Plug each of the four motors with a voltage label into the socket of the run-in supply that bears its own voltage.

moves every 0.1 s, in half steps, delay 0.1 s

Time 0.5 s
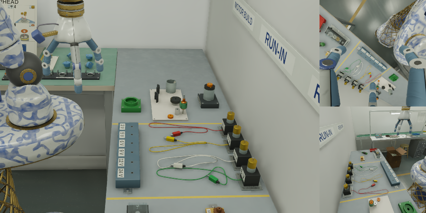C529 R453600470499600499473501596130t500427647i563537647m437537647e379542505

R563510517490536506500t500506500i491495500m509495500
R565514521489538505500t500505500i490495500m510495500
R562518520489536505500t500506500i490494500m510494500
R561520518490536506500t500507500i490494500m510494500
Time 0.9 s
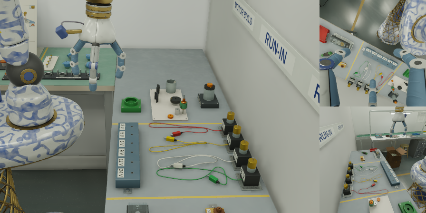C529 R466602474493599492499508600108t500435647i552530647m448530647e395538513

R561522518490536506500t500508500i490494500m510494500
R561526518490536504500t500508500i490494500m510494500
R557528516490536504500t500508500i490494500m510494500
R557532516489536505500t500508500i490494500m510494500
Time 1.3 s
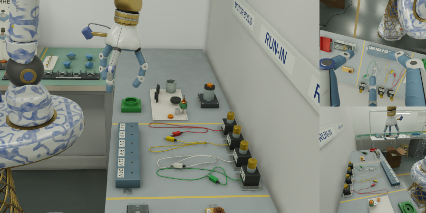C529 R478607477486598487525516595083t500445647i541523647m459523647e414538523

R556534517490536506500t500509500i489494500m511494500
R553536516490536506500t500510500i489494500m511494500
R552538515489536505500t500512500i489494500m511494500
R552540515489536505500t500512500i489494500m511494500
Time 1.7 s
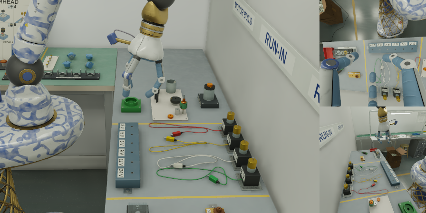C529 R490614480477596485549525583057t500456647i529517647m471517647e433544531

R549540514492536505500t500512500i495497500m505497500
R548542512492536505500t500513500i495497500m505497500
R546544514489536505500t500513500i497498500m503498500e572556516
R546548514489536505500t500504499i493496498m507496498e570560513
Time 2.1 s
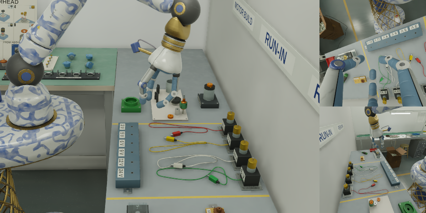C529 R500623483468594485568534565035t500471647i521512647m479512647e450553535

R543548513490536506500t500514494i479488489m521488489
R541550510490536506500t500502499i498499499m502499499
R540552511490536506500t500511497i491495495m509495495
R538552512490536504500t500496503i511506505m489506505
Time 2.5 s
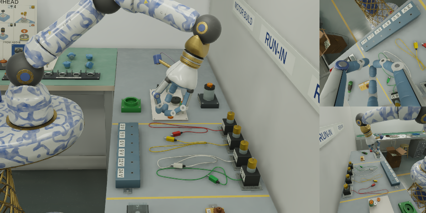C529 R509634486460591487581542541011t500481644i509506643m491506643e464567537

R536554508490536504500t500497503
R533554508490538506500i509505504m491505504
R531556509490538506500t500499501
R529558508490536506500
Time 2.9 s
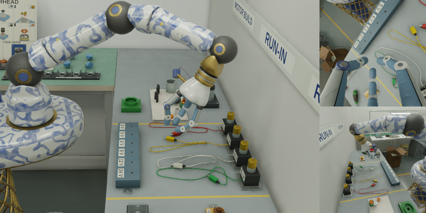C529 R517645488453588492586548514025t500479647i517510646m483510646e474581533

R525560506492536505500
R521562503490536504500
R518560503492528503500
R514558503497516502500
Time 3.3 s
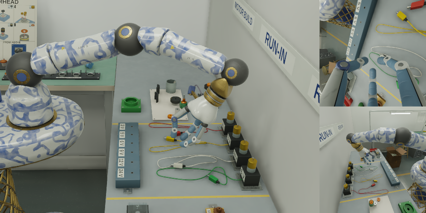C529 R522658490448585499585552488026t500479647i518510646m482510646e481595526

R508548502498508501500
R503532501
R500518500
R500510500
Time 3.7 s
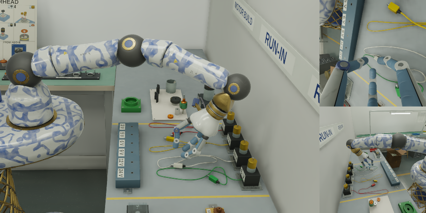C529 R523667490447585500583552483026t500479647i518510646m482510646e483602523

hold
R500500500
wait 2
R497514495
R495528489
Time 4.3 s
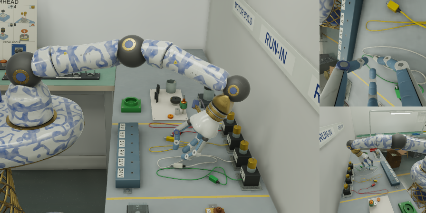C529 R524668490447585500584552483026t500479647i518510646m482510646e483603523

R495534489499500498500
R497532495e504512507
R499526498e501514509
R500520500t500502500i498499500m502499500
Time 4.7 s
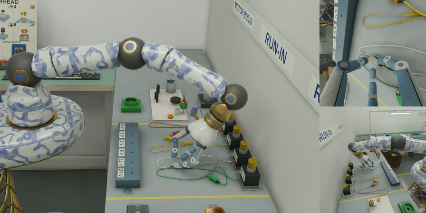C529 R523675489448585500584552483026t500479647i518510646m482510646e484605523

R500514500t500504499i497498499m503498499
R500510500t500501500i499499500m501499500
hold
Ri500500501m500500501
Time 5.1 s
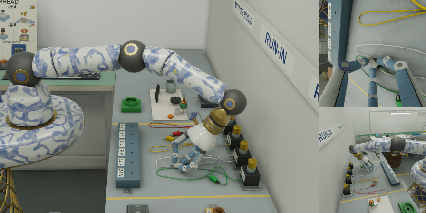C529 R523678488448585500584551483021t500482646i516509646m484509646e484607524

Rt500503500i499500501m502499501
Rt500505500i496498500m504498500
R501500502t500505500i496498500m505497500
Rt500504500i495497500m504498500
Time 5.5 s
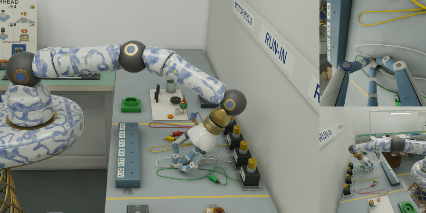C529 R523678488448585500584551483017t500484647i515508647m485508647e484607524

Rt500503499i495498498m505497498
Rt500507497i491495495m510495495
Rt500501500i497499499m503499499
R500494500i498500500
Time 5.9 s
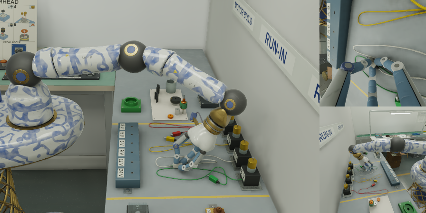C529 R523679489448585500584551483010t500489646i512506646m487506647e484607524

R498488501502500499500t500502499i494498498m507497497
R497478499501500497500t500507497i489495495m512494494
R497466499501498494500t500508496i488495494m513494493
R496460498502494485500
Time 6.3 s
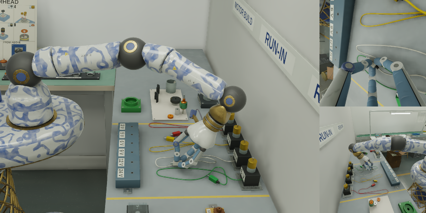C529 R523675489449586500585550483008t500490645i512505646m488505647e484605524

R492458495506490475500
R486456497507488470500
R481454493507488465500
R478454490505486464500e447406533
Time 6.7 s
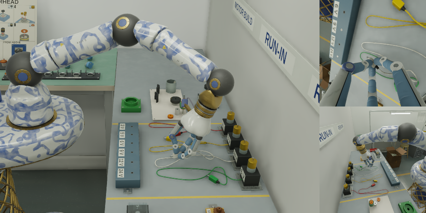C529 R521667488466594501594534491007t500491645i512504646m488505647e479589531

R471456488505486464500e444412523
R467460485507486465500
R463466483507486465500
R461472482507486465500
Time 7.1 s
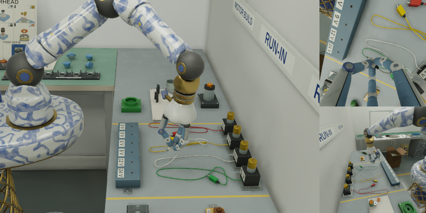C529 R515658485493600504600507502007t500491645i512504646m488505647e467570536

R457476480507486465500
R456480478507488465500
R456484478508488464500
R456490478507486462500
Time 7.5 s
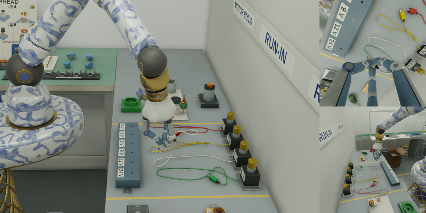C529 R507653481518598509597481512007t500491645i512504646m488505647e451554530

R455494477505486464500
R454500475507486465500
R452506476508486464500
R455510477508486464500
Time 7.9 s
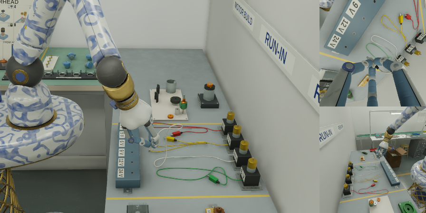C529 R497653476542589517587455520007t500491645i512504646m488505647e438546520

R455514477505484464500e507510451
R460522478505484464500e526522444
R465528477507486465500
R472530482506490468500
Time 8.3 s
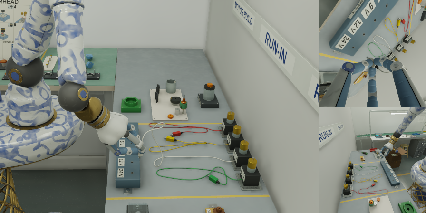C529 R489656472562574526570433525007t500491645i512504646m488505647e438547509

R479530489504492476500
R488526496501494487500
R493522497
R497514499
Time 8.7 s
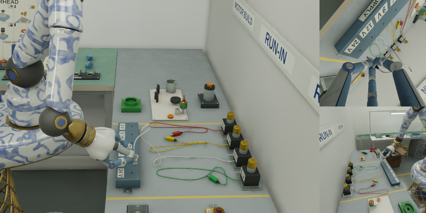C529 R485662470570564532558423527007t500491645i512504646m488505647e444554497

R500506500
hold
hold
hold
R496508500501504506500
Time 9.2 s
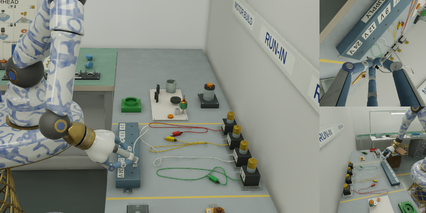C529 R485663470570564532558423527007t500491645i512504646m488505647e445556495

R491514501503506512500
R494514501504506510500
R498508501
hold
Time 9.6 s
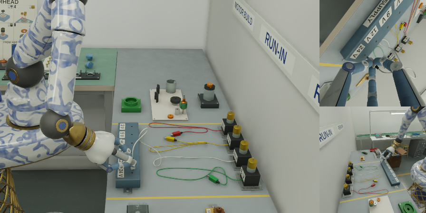C529 R484666470567567530563426523007t500491645i512504646m488505647e445556496

hold
R500500500
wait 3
R498504501
R497508499
R499510498
